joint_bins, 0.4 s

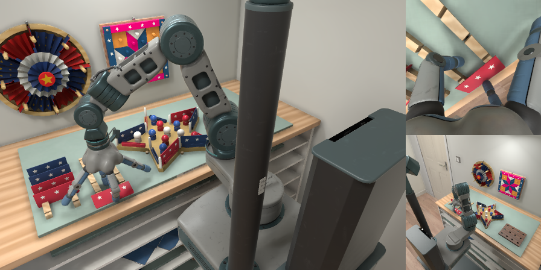R joints 9 -72 17 115 -1 48 -115, 383 282 29, -1 0 -100, -100 3 1, 62, tips 0 -38 158, 124 0 138, 0 44 159, -124 0 138. Torso joints 555. Base. Camera -295 425 630, 68 -49 -55, -59 -81 -1

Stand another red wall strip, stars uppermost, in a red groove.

127 125 125 131 128 128 132 76 128 125 129 128 128 128 128 135 130 128 128 128 128 128 128 128
